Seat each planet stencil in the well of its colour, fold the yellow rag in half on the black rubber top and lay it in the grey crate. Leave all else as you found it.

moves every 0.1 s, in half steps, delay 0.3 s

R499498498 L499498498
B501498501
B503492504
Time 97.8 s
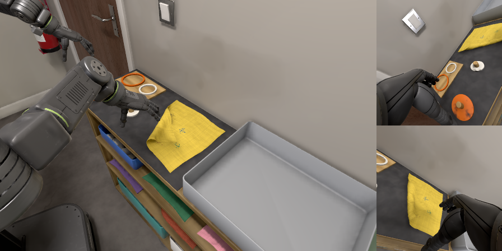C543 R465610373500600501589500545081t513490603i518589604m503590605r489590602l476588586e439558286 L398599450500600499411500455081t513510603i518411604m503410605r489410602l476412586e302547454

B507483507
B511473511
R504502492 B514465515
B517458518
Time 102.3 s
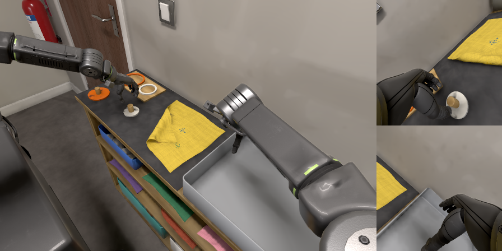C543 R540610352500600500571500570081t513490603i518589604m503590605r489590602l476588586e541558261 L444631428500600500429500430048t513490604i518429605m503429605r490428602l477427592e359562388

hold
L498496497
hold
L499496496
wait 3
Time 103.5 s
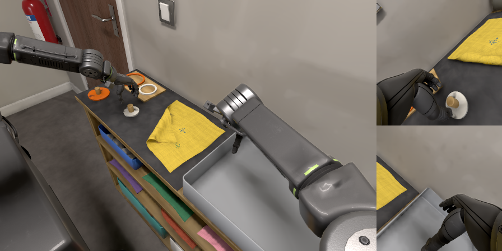C543 R540610352500600500571500570081t513490603i518589604m503590605r489590602l476588586e541558262 L444633427500600500429500430045t513489604i518431606m503432605r490431602l477431592e360563388

L499528496t500499500
L499514498t500495499i500504499m500502499
Lt500502501i500500499m500501500
Li500499500
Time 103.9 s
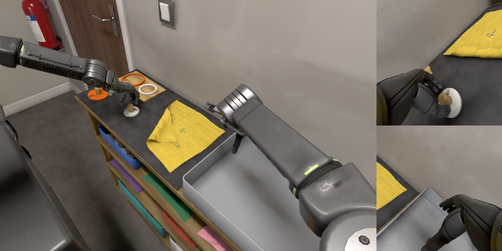C543 R540610352500600500571500570081t513490603i518589604m503590605r489590602l476588586e541558262 L444640427500600500429500430035t513483604i518436606m503436605r490435602l477433592e362565390

L501498497m500499500
Lt500501500
Lt500496500i500502500m500503500r500503500l500503500
Lt500494499i500505500m500504500r500505500l500506500
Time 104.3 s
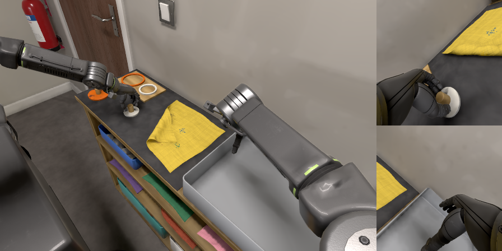C543 R540610352500600500571500570081t513490603i518589604m503590605r489590602l476588586e541558261 L444641427500600500429500430037t513485605i518435605m503436605r490435602l477433592e362565390

Lt500494500m500504500r500505500
Lt500495500i500505500m500505500r500505500l500505500
Lt500496500i500505500m500504500r500505500l500505500
Lt500496500i500505500m500504500r500505500l500505500
Lt500496500i500505500m500505500r500505500l500505500
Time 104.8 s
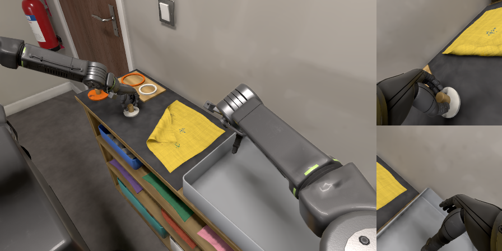C543 R540610352500600500571500570081t513490603i518589604m503590605r489590602l476588586e541558261 L444641427500600500429500430026t513479605i518440605m504441605r490441602l477439592e362565390

Lt500496500i500505500r500505500l500505500
Lt499500500i500505500m500499500r500505500l500505500
Li500505500m500499500r500505500l500504500
Lt500494498i500502499m500502499l500503500
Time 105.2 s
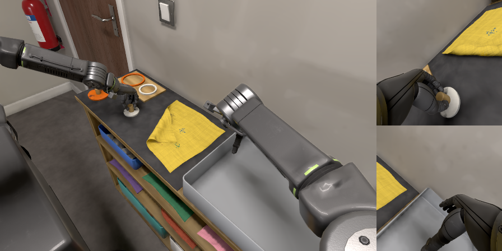C543 R540610352500600500571500570081t513490603i518589604m503590605r489590602l476588586e541558261 L444641427500600500429500430018t513476605i518446605m503445605r490447602l477445592e362565390

Lt501486496i500504498m500505499
L499496498m500504499
L499478498t501487497i499505498m500504499
L500460507t501488497i499506498m500505498
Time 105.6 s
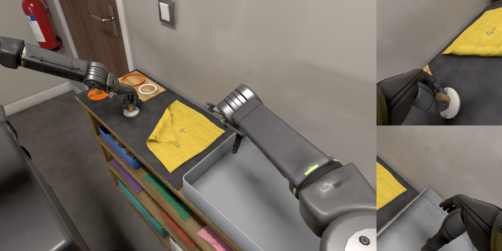C543 R540610352500600500571500570081t513490603i518589604m503590605r489590602l476588586e541558261 L444641427500600500429500430016t513475604i518448605m503445605r490452602l477450592e362565390

L509444535m500506498
L521444570
L534460600
L544480618t501487496i500507498
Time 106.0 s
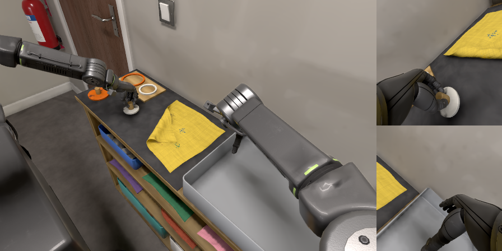C543 R540610352500600500571500570081t513490603i518589604m503590605r489590602l476588586e541558261 L444636429500600500429500430014t513473604i517448605m503444606r490452602l477450592e362563389

L546496624t501486495i500508497m501507497
L543502623t501484494i500509497
L535502602m501508497
L526502577
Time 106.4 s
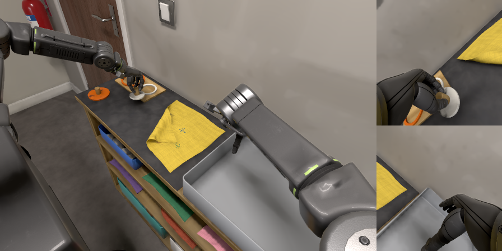C543 R540610352500600500571500570081t513490603i518589604m503590605r489590602l476588586e541558262 L451631448499600499429499430014t513473604i518448605m503444606r490452602l477450592e376559394

L515500543
hold
Lt501487496i499507498m500507497
L499498498t500490497i499505499m500507498
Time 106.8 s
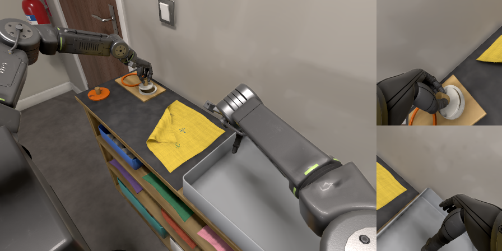C543 R540610352500600500571500570081t513490603i518589604m503590605r489590602l476588586e541558261 L456632463500600499429499430013t513473604i518449605m503444605r490452602l477450592e387565398

hold
L501500497503500501500
L501510497513498498500
L502520496525498498500
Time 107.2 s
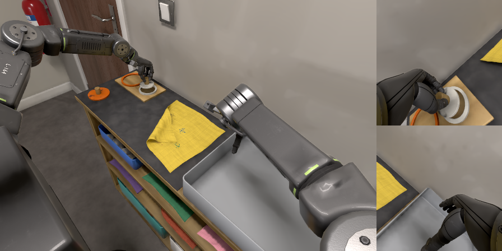C543 R540610352500600500571500570081t513490603i518589604m503590605r489590602l476588586e541558261 L456632464500600500429500430014t513473604i518448605m503444606r490452602l477450592e388566398

L501524494527500496500
L500520490519502496500
L499512488511502498500
L499506488
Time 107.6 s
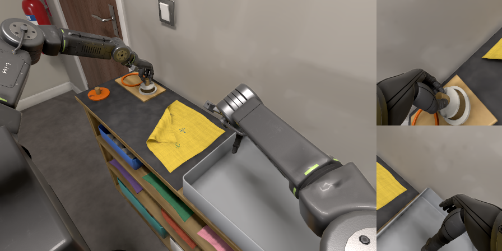C543 R540610352500600500571500570081t513490603i518589604m503590605r489590602l476588586e541558261 L456635464501599511430508429014t513473604i518448605m503445606r490452602l477450592e388563397

L498504489498500501500
L497502492492500503500
L499504498485498503500
L501506502479500502500
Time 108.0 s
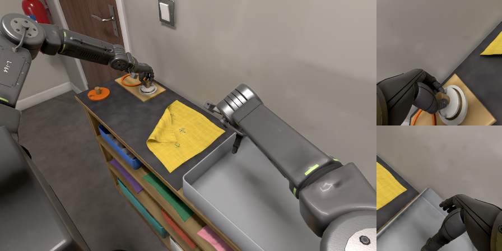C543 R540610352500600500571500570081t513490603i518589604m503590605r489590602l476588586e541558261 L456637463502599515429512430014t513473604i518448605m503445606r490452602l477450592e389561397

L501506504479500502500
L501504504484500501500
L501502502490500500500
hold
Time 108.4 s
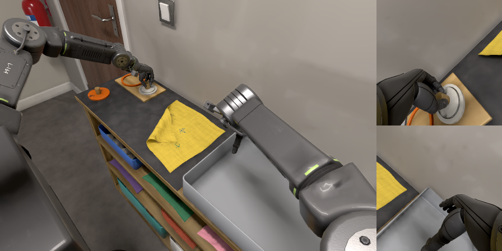C543 R540610352500600500571500570081t513490603i518589604m503590605r489590602l476588586e541558261 L456638463500600505429503429014t513473604i518448605m503445606r490452602l477450592e389566398

hold
Li500506498m501507497
hold
Lt500491497i500505498m501505498
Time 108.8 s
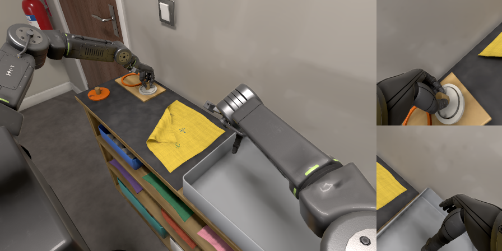C543 R540610352500600500571500570081t513490603i518589604m503590605r489590602l476588586e541558261 L457639464500600500429500429014t513473604i518449605m503445605r490452602l477450592e389568399

L498496497t500497499i500501500m500502500
L498494497t500501500i500499500m499499500r500499500l500499500
L498492497i500498500m499498500r500498500l500498500
L501488497t500501500i499497500m500498500r500497500l500497500
L501476497t500502500i499497500m500497500r500497500l500497500
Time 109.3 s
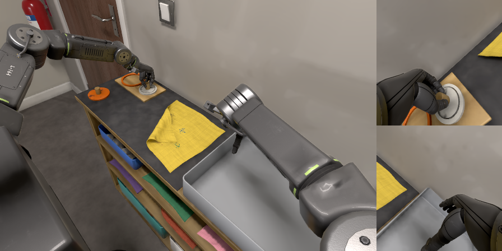C543 R540610352500600500571500570081t513490603i518589604m503590605r489590602l476588586e541558261 L456639464500600500429500429016t513475604i518448605m503444606r490452602l477450592e389568399

L495460496t500506500i500494500m500495500r500493500l500493500
L469444494t500511500i500489500m500490500r500487500l500489501
L441438492t500515500i500485500m500487500r500483500l500485501
L407454488m501491500l500488500
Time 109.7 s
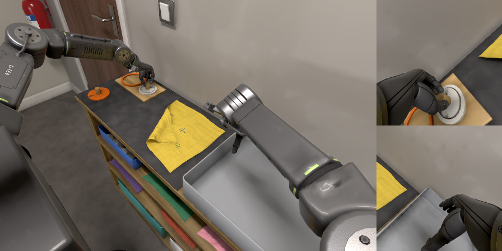C543 R540610352500600500571500570081t513490603i518589604m503590605r489590602l476588586e541558261 L456635464500600500429500429022t513477604i517444605m503441605r490448602l477446592e388566398

L386480486r500491500l500492499
L376498485l500495499
L373506485
L375508483
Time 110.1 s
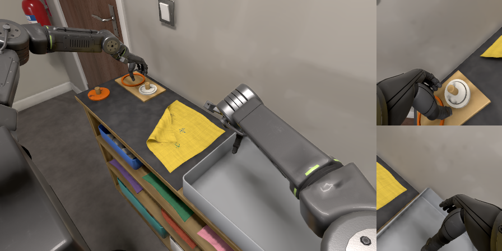C543 R540610352500600500571500570081t513490603i518589604m503590605r489590602l476588586e541558261 L443627462501600501429501429049t513491605i517430605m503429605r490431602l477430592e375565395

L375508483
L375508483
L381510484
L403508486
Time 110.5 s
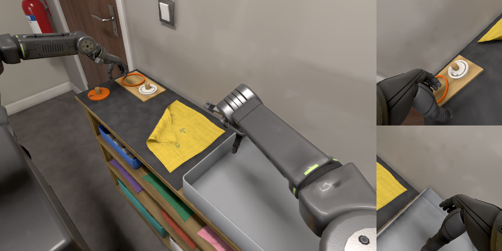C543 R540610352500600500571500570081t513490603i518589604m503590605r489590602l476588586e541558261 L422629460501600501429501429051t513492604i517429605m504429605r490429602l477427592e356574388

L429506488
L458502492
L479502495
hold
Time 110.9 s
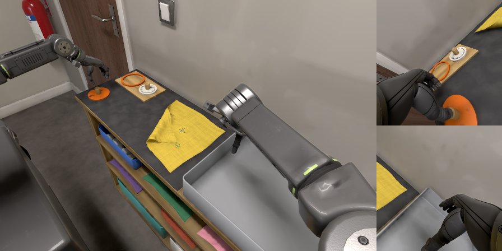C543 R540610352500600500571500570081t513490603i518589604m503590605r489590602l476588586e541558261 L404630458501600500429501429051t513492604i517429605m504429605r490429602l477427592e345592381

hold
hold
L498512494t500496500i500503500m500503500r500503500l500503500
L497528492t500494500i500505500m500505500r500505500l500505500
L496544493i500505500m500505500l500505500
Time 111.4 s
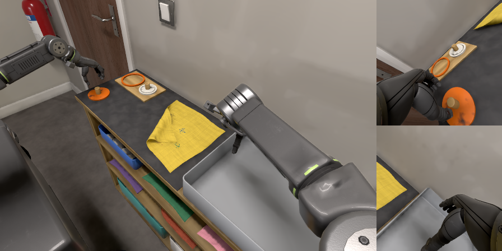C543 R540610352500600500571500570081t513490603i518589604m503590605r489590602l476588586e541558261 L402631458500600500429500429051t513492604i517429605m504429605r490429602l477427592e345595380

L497550495t500498500i500501500m500501500r500504500l500503500
L498542497t500493499i500504500m500502499
L499530496t499500500i500501500m500501500l500501500
L499514496t500493499i500504499m500503499
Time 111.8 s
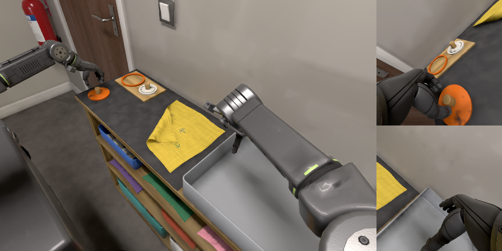C543 R540610352500600500571500570081t513490603i518589604m503590605r489590602l476588586e541558261 L401637457500600500429500429041t513487604i517434605m504434606r490434602l477433592e344597379

Lt500501500i501500500m500502500
Lm500501500
Li500499501
hold
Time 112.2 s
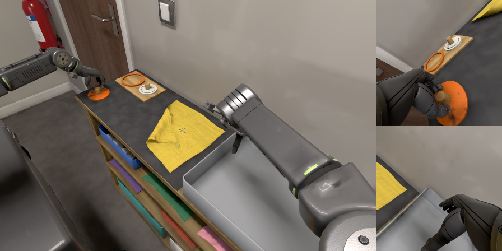C543 R540610352500600500571500570081t513490603i518589604m503590605r489590602l476588586e541558261 L401641457500600500429500429034t513483604i517437605m504436605r490435602l477434592e344598379

Lt500498500i500503500m500502500r500503500l500503500
Lt500496500i500506500m500505500r500505500l500505500
Lr500506500l500505500
Lt500497500i500506500m500505500r500506500l500505500
Lt500497500i500506500m500505500r500506500l500505500
Lt500497500i500506500m500505500r500506500l500505500
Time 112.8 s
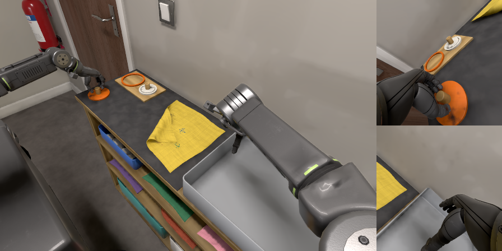C543 R540610352500600500571500570081t513490603i518589604m503590605r489590602l476588586e541558261 L401641457500600500429500429031t513483604i518440606m504439605r490439602l477437592e344598379

Lt500497500i500506499m500505500r500506500l500505500
Lt499497500i500507499m500505500r500506500l500505500
Lt499497500i500506500m500505500r500506500l500505500
Lt500501500i500499500m500505500r500506500l500505500
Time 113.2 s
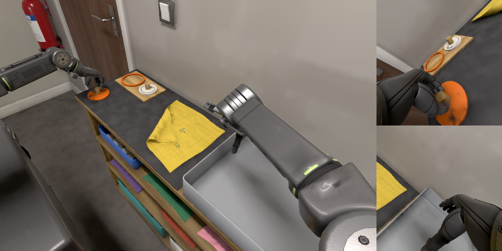C543 R540610352500600500571500570081t513490603i518589604m503590605r489590602l476588586e541558261 L401641457500600500429500429021t513479604i518446606m504445605r490446603l477443592e344598379

Lt500496499i500501499m500500499r500503500l500505500
Lt501488497i499504498m500501499
Lt501485497i499507498
Lt501487497m500503499
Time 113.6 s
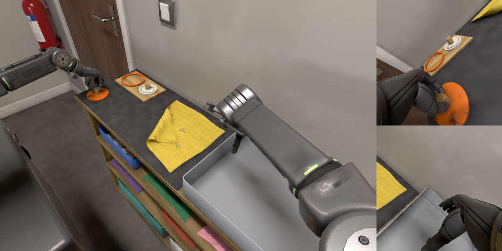C543 R540610352500600500571500570081t513490603i518589604m503590605r489590602l476588586e541558261 L401641457500600500429500429018t513480605i518449606m504449606r490453603l477449592e344598379

Li500508497m500505498r500501499l500501500
Li500509497m500506498
Lt501488497r500501500e506518501
Le509534499
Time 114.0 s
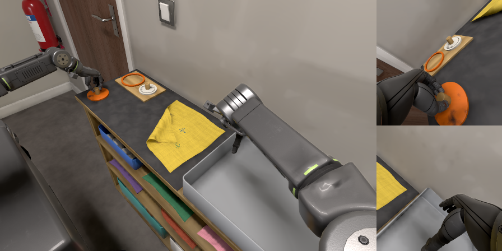C543 R540610352500600500571500570081t513490603i518589604m503590605r489590602l476588586e541558261 L401641457500600500429500429016t513477604i517449605m503447605r490454603l477452592e344598379

L499498498t501487496e512542499
L501490497t501486496e513534501
L501474497
L511458502i499509497
